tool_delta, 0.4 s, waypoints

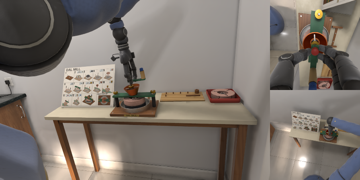R -48 232 896, 11 99 6, 21 -8 97, 15, tips 0 -21 176, 15 17 178, -15 16 178. Base. Camera 428, -4 32 95, 99 12 0

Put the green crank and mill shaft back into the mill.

R485517504513512500485t500528487i500477490m500477490 B500500500
